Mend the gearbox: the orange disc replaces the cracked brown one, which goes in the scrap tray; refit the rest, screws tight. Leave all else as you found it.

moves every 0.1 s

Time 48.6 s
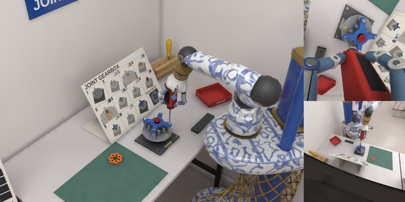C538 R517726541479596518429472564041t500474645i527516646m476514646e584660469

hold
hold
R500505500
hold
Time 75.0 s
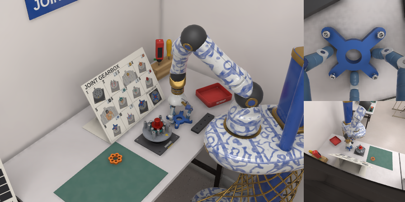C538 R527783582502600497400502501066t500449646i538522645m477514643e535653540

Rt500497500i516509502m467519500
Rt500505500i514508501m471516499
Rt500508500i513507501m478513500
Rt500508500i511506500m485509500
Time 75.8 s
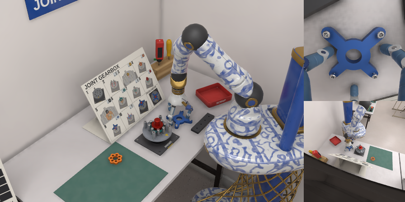C538 R527782582500600498400500501102t500450647i552530647m442533644e536652540

hold
Rm515492502
Rt500497500i495498500m515493502
Rt500493500i495498500m505499502
hold
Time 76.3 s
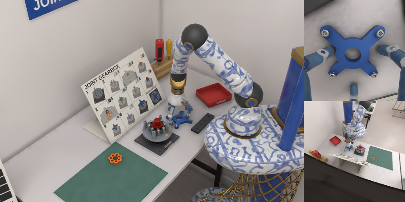C538 R526782582500600499400500501098t500449647i549527646m444531645e536652539

Ri494498501
Rm504499502
Ri495497501
hold
Rt500499500
hold
Rt500498500
Rt500504500i493496500m510495502
Rt500510500i486492499m517491502
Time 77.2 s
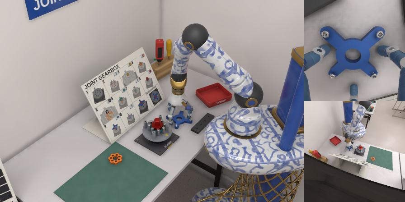C538 R526782582500600499400500501102t500443647i547527646m443532645e536652540

Rt500515499i480488498m524488501
Rt500513499m524488501
Rt500511499i487492498m524487500
Rt500512498i489493497m527485498
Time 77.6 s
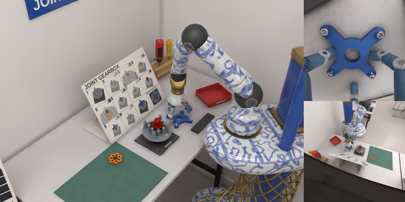C538 R526782583500600500400500501079t500454646i531519645m448530645e536652539

Rt500509499i493495499m522487500
Rt500507499i496496499m515491500
Rt500504500i500497501m504497502
R501501498t500502500i502498501m499500502
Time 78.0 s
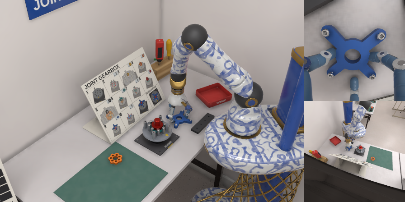C538 R526783582501600499400501501066t500456646i529520645m462522644e535652539

R501492498t500501500i503498501m498501502
R499481498498502499500i503498500
R498471497499505499500t500499500i502499500m498501500
R494466492499509499500t500503500i495497499m503498500
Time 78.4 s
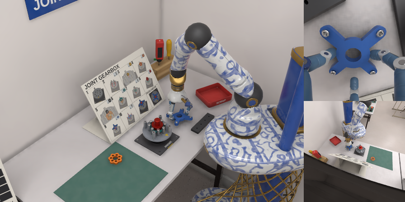C538 R526776581501600497400502504071t500455646i534521646m461523646e539649535

R488462483500513500500t500508499i488494497m509495499e521485468
R483460475501516500500t500516497i483489495m517491496
R481462470501516500500t500515497i485490495m516491496
R478466467501517500500t500499502i504501503m499501502
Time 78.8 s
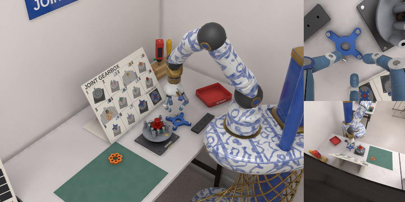C538 R520760572501600498403501524040t500469644i519512642m474515643e550642522

R476471464501517500500t500498502i504502504m498501503
R474474460501518500500t500500502m499500503e515502466
R473478459500517500500m503498501e511506466
R474484461500516500500m504498500
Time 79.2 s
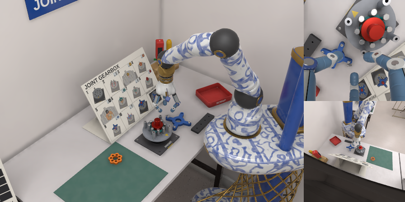C538 R510749557500600499412501547044t500469646i524514646m473515646e557642508

R475490463500516500500t500504500m504498500
R482496472500512500500t500502500i497498499m504498499
R492500487500506500500t500499500i501500500m501500500
Rt500501500i499499500m501499500
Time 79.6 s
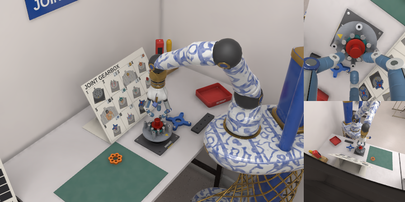C538 R503746546501600500421500561039t500471646i522513646m477514646e558645499

Rt500506499i494496498m507496498
R501500502500500500500t500503501i500500501m501499501
R504502510500501500500t500501500i497499500m503498499
R508504521500502500500t500499501i503502502m497501501
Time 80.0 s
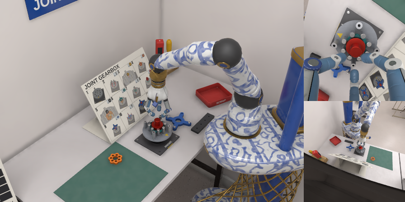C538 R504746548501600500422500562033t500474646i521512646m479512646e557645500

R511506532500503500500
R514510539500503500500
R516515542500504500500
R515520541500504500500e477507521
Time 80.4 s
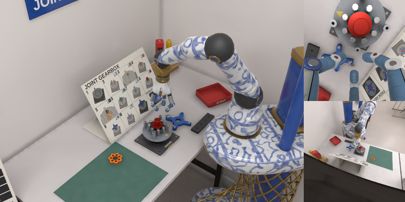C538 R509751563500600499425501566036t500474647i522513647m478512646e551645509

R514528536501504500500e473511521
R511535531501504500500e471514522
R510538525501504500500e471517522
R508537519500504501500e474517521
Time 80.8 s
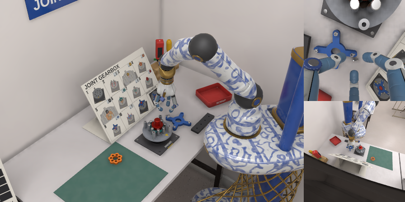C538 R514764576501600500429501570036t500474647i522513647m477512646e539651518

R506530513500503501500
R504521509
R502510504
hold
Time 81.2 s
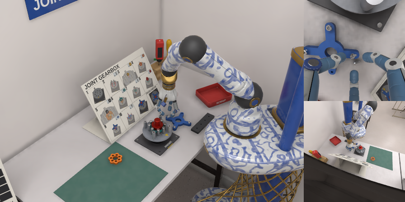C538 R516774580500600499431501572036t500474647i522513647m477512646e533655524

hold
hold
R499505500
R498510500
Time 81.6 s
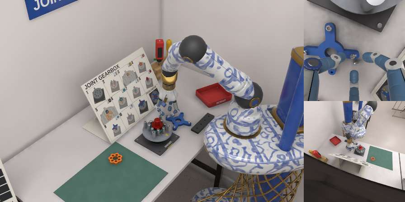C538 R516774580500600500430500572036t500474647i522513647m477512646e533656524

R498513501500501500500
R499512501
R500507500
hold
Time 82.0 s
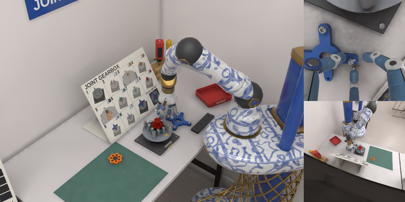C538 R515779580500600500431500572036t500474647i522513647m477512646e530658525

hold
Rt500503500i497498500m502499500
Rt500509500i492495500m507496500
Rt500505500i497498499m503499500
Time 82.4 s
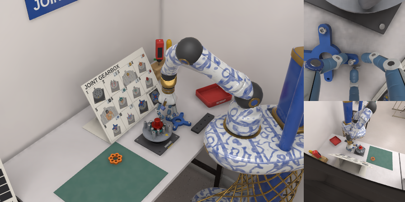C538 R515779580500600500431500572031t500477647i520512647m479512647e530658525

Rt500504499i494497498m505498499
Rt500504498i494497497m505497498
hold
Rt500501501i500500501m500500501
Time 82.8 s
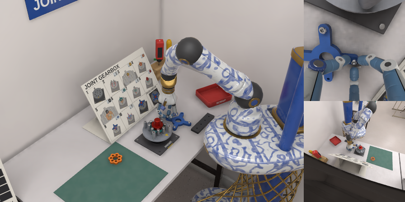C538 R515779580500600500431500572016t500483645i513508645m485508645e530658526

Rt500502501i499499502m502499501
Rt500502501
Rt500501500i499499500
Rt500503499i496498498m504498498
Rt500501500i499499500m501500500
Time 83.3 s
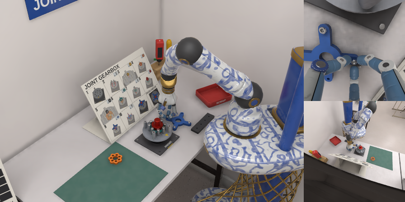C538 R515779580500600500431500572012t500485646i512507646m488507646e530658526

Rt500503499i496498499m503498499
hold
Rt500499501i501501501m500500501
hold
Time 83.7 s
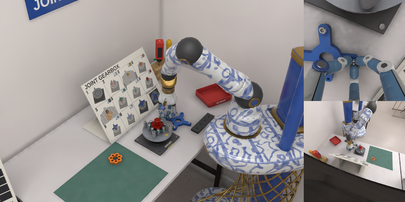C538 R515779580500600500431500572010t500486646i510506646m488506646e530658526

Ri503502501m498501501
hold
hold
Rt500496500i504502500m496503500
hold
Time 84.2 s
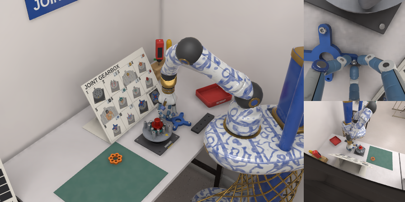C538 R515779580500600500431500572017t500484647i514508647m486508646e530658525

Rm497502500
hold
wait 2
R500490500
R499479499500499500500t500497500i502501500m498501500
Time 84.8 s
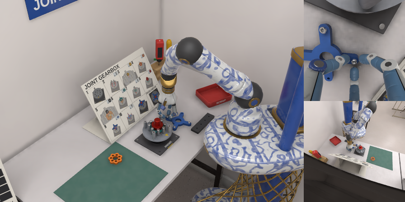C538 R515778580500600500431500572022t500481647i516509647m484509647e531657525

R497468493500498500500t500492500i507504500m493504500
R495461488500498500500t500492500e524482478
R493458481500498500500e527482474
R490458475500497500500
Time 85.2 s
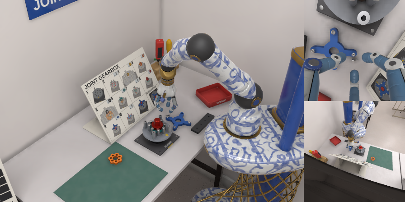C538 R513762575499600500429500570036t500474647i522513647m478513647e541650517

R488464468500497499500
R486470463500497499500
R485476459500497499500
R484481457500497500500e520498476
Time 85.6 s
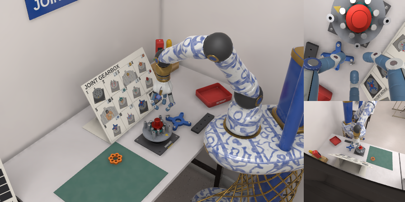C538 R508749561500600500426500567038t500473647i523513647m477513647e553644507

R484488458500497500500e515502477
R486495461e510504481
R491505475499498500500e502505489
R496512490e494505496
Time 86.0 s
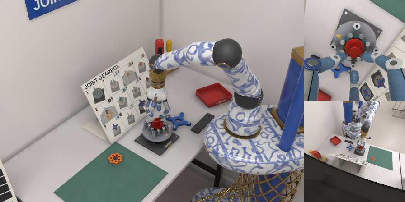C538 R503747546500600501424500565038t500473647i523513647m477513647e557646499

R499510499e494503500
Re498500501
hold
hold
